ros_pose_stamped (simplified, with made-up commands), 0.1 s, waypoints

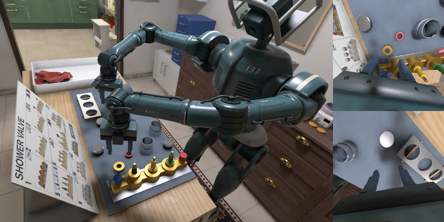R 484 -345 93, 0 2 -100, 75 -66 -1, 54. L 560 -35 109, -1 0 -100, -87 48 1, 56. Base. Camera 738 408 649, -50 -63 -59, -83 54 13
right_pose: {position: {x: 0.4844, y: -0.3448, z: 0.0929}, orientation: {x: -0.911, y: -0.411, z: -0.003, w: 0.007}}
right_gripper: {position: 0.0539}
left_pose: {position: {x: 0.5604, y: -0.0351, z: 0.1091}, orientation: {x: 0.508, y: -0.861, z: -0.004, w: 0.004}}
left_gripper: {position: 0.0555}
base: {forward: 0.0000, left: 0.0000, turn_left: 0.000}

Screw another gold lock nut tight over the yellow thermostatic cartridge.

right_pose: {position: {x: 0.4696, y: -0.4472, z: 0.0892}, orientation: {x: -0.722, y: -0.692, z: -0.005, w: 0.003}}
left_pose: {position: {x: 0.5642, y: -0.0375, z: 0.0656}, orientation: {x: 0.543, y: -0.840, z: -0.002, w: 0.001}}
base: {forward: 0.0003, left: 0.0002, turn_left: 0.000}
